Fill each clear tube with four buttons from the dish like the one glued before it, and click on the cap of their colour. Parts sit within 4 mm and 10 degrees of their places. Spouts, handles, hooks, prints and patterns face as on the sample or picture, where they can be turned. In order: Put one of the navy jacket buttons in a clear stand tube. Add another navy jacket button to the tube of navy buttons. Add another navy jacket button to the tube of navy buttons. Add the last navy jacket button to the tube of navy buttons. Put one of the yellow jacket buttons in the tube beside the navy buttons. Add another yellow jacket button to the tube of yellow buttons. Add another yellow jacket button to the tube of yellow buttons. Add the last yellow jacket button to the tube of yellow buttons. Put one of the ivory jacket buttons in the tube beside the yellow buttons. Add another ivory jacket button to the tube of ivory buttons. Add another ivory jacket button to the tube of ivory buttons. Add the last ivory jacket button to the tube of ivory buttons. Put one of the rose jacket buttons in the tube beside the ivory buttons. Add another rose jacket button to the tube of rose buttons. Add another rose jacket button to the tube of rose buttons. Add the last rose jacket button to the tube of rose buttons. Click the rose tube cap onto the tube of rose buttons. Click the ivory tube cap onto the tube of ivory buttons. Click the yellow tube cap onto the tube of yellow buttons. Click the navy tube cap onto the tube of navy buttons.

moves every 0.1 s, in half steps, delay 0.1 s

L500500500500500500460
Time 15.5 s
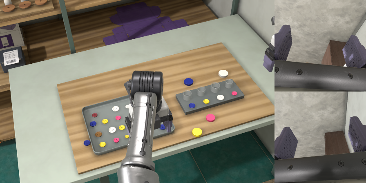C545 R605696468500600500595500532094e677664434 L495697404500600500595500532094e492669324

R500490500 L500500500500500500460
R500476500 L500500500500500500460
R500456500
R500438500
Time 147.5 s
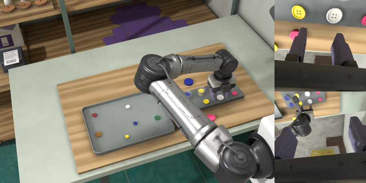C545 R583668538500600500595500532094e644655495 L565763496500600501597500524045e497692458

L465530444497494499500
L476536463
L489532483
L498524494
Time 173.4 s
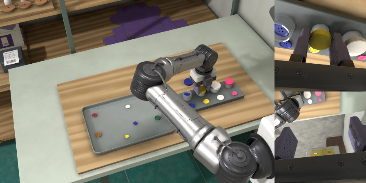C545 R583668538500600500595500532094e644656495 L551768513500600500592500538037e495699458

L500494500
hold
hold
L500500500
hold
hold
hold
L500500500500500500510
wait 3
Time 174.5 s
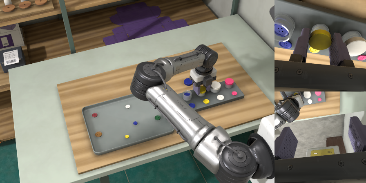C545 R583668538500600500595500532094e644656495 L551768513500600500592500538037e495699458

hold
hold
hold
hold
L500480500
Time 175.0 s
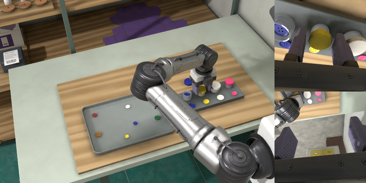C545 R583668538500600500595500532094e644656495 L551768513500600500592500538047e495699458

L497462507500500500503
L483468540
L468490571
L462508587
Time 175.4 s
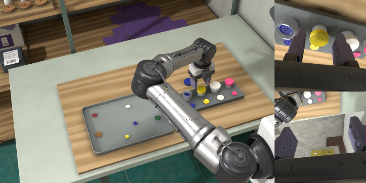C545 R583668538500600500595500532094e644656495 L548762519500600500592500538050e496697458

L462520587e540524531
L472534566
L481540544
L490540521
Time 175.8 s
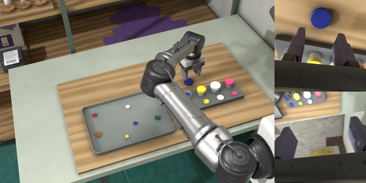C545 R583668538500600500595500532094e644656495 L542766534500600500592500538050e503702464

L497530507
L500516500
hold
hold
